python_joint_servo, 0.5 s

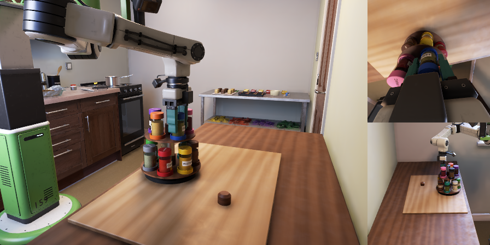R joints 59 94 -100 118 -91 79 -116, 698 -7 188, 0 0 -100, -10 -99 0, 49. Torso joints 474. Base. Camera 1017 -684 386, -39 89 -24, 92 40 -1
arm.servo_j([1.026, 1.643, -1.750, 2.054, -1.584, 1.377, -2.018])
arm.gripper.move(0.049)
torso.move(0.474)
base.move(0.000, 0.000, 0.000)

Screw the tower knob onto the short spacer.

arm.servo_j([1.042, 1.734, -1.631, 2.005, -1.444, 1.446, -2.072])
